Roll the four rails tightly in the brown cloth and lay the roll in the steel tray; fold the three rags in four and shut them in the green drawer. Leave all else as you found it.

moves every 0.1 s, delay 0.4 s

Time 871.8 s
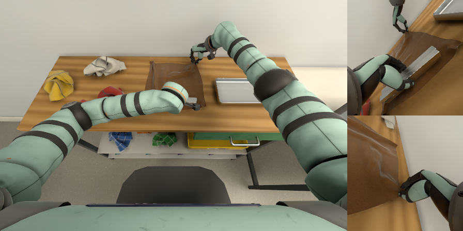C562 R526620387498600501423498564000t514535603i518547605m504548604e564568302 L500619329499600506501506400024t513477604i517441605m504441604e427588293 E500555

L499495514
L500495514
L500495514
L499495513
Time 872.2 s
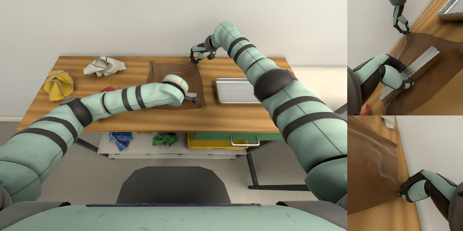C562 R526620387498600501423498564000t514535603i518547605m504548604e564568302 L500619334498600506500506400024t513477604i517441605m504441604e427586294 E500555

L499495513
L500495513
L500495514
L499494514
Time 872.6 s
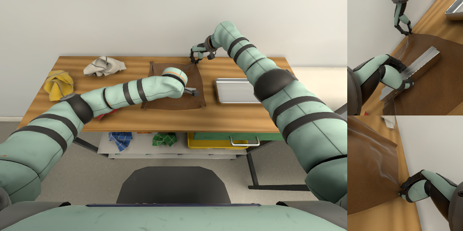C562 R526620387498600501423498564000t514535603i518547605m504548604e564568302 L500619342498600506500506400024t513477604i517441605m504441604e428583296 E500555

L499494514
L499495514e504490506
L500495513
L500494513
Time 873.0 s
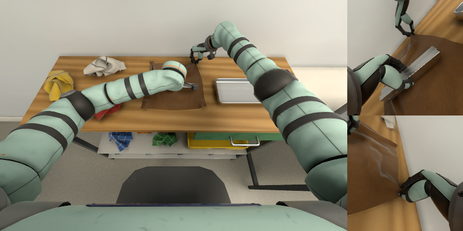C562 R526620387498600501423498564000t514535603i518547605m504548604e564568302 L500619348498600506500506400024t513477604i517441605m504441604e430581297 E500555

L500495513
L499495510
L499495506
L499496505
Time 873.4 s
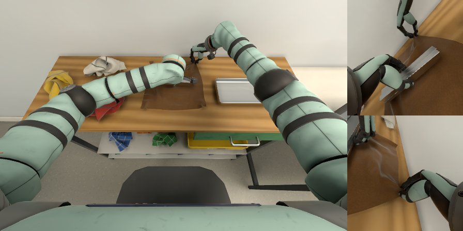C562 R526620387498600501423498564000t514535603i518547605m504548604e564568302 L500618356498600506500506400024t513477604i517441605m504441604e432578299 E500555

L499497505
L500497505
L500496505
L500497502
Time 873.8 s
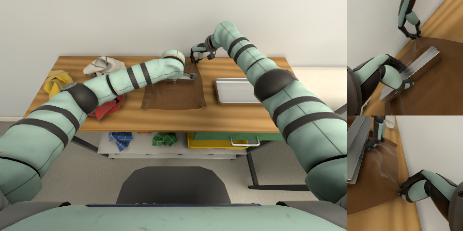C562 R526620387498600501423498564000t514535603i518547605m504548604e564568302 L500619360498600506500506400024t513477604i517441605m504441604e433577299 E500555

L499498500
L499499499500499499500
L500499498
L500499498
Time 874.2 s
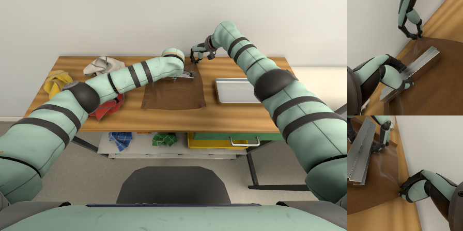C562 R526620387498600501423498564000t514535603i518547605m504548604e564568302 L500620363498600506500506400024t513477604i517441605m504441604e434576300 E500555

L500499499500500499500
hold
Lm500511495
L499495498
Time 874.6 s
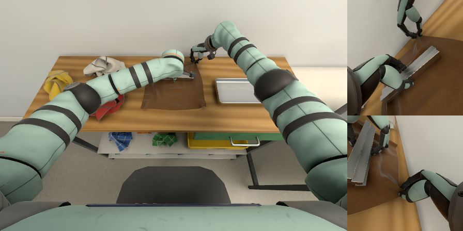C562 R526620387498600501423498564000t514535603i518547605m504548604e564568302 L500621363499600506501506400024t513477604i517441605m504441604e435577299 E500555

hold
Lm500511496
hold
hold
